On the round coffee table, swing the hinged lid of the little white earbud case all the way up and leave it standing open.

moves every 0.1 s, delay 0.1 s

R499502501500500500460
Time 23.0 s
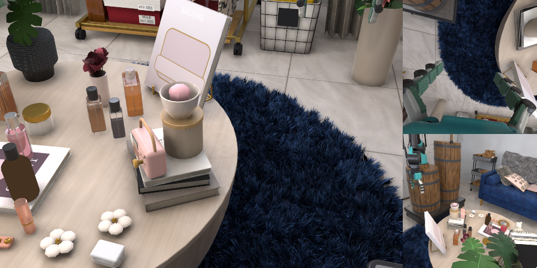C537 R560581445500600500403500524116

R493502495500500500460
R484502485500500500460
R474503475
R467504468500501500460
R462505464500501500460
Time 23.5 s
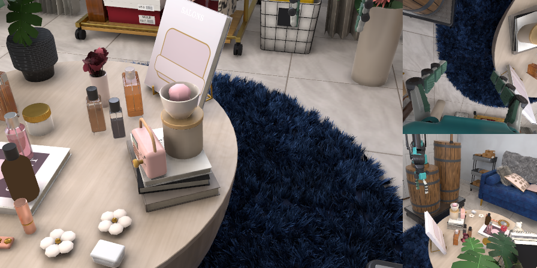C537 R552581437500600501403500524098

R461506463
R461507463500500500500
R461507463500501500500
R460508464
R460509464
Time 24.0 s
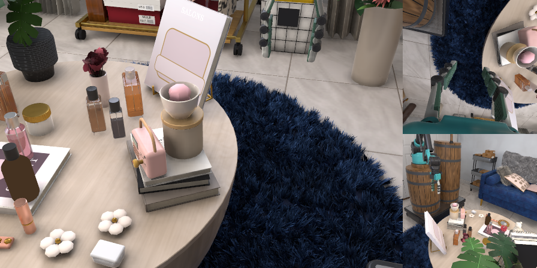C537 R532584417501600502403500526065

R460511465500500500500
R460511465500501500500
R460513466
R460514466500501501500
R460516467
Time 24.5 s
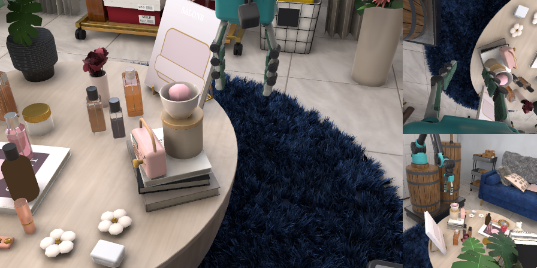C537 R508590396501600503404501527065

R460517467
R460520468500500500500
R460522469500501500500
R461524471
R461525473500501500500
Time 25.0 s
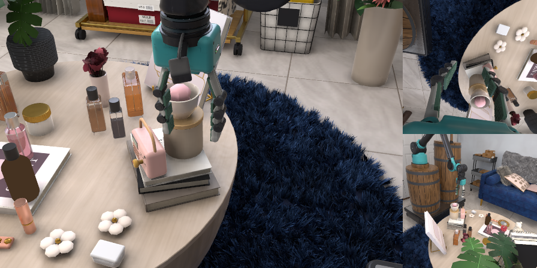C537 R489599380502600504404501529065

R461528474
R462530475501500501500
R463533478501500501500
R464536480
R465539483500501500500
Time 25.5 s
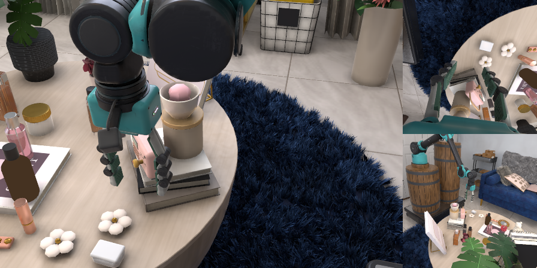C537 R469614367502600506404500529065

R467541485501501500500
R473538490
R480530493
R488519497
R495509499
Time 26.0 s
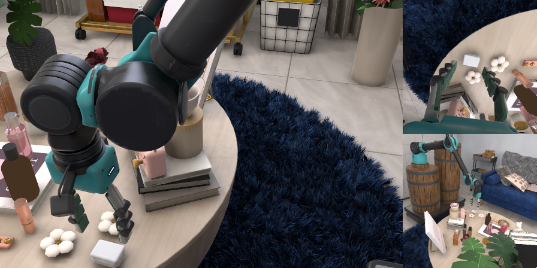C537 R455633360503600507405500530065

hold
hold
hold
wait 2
R499502502
hold
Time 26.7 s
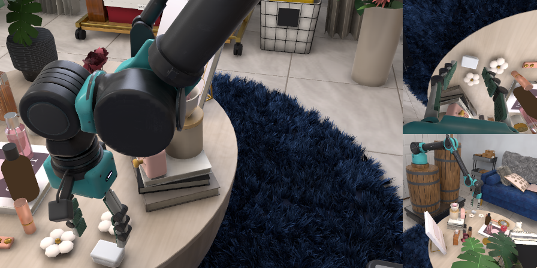C537 R455633360502600507405500530065

hold
R500503500
R500511501
R500519501
R500523502
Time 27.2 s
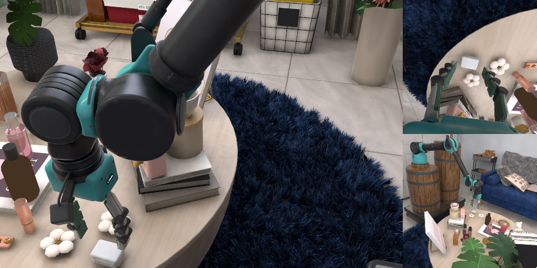C537 R455636361502600507405500530065

R501523502500500500481
R501517502
R500510501
hold
hold
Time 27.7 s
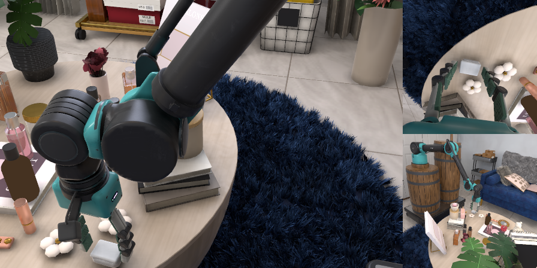C537 R455644361502600507405500530053

hold
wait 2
R500502500500500500495
hold
hold
R499502501
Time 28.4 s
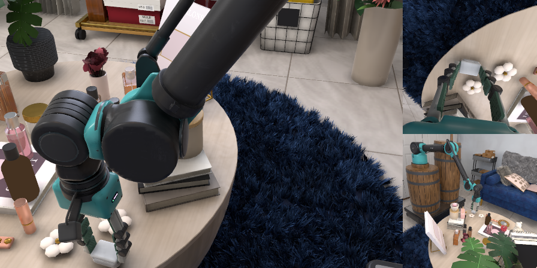C537 R455644361502600507405500530049

hold
R500501501499500500500
R500499502494500502500
R500498503488500504500
R501497504484500505500
R501497505482500505500
R501498505481500505500
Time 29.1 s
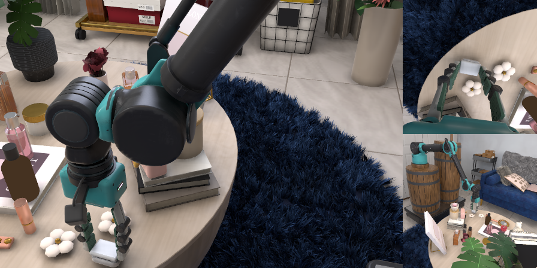C537 R455643362497600493405500530049

R501499506482500505500
R501499505485500505500
R501500504488500504515
hold
hold
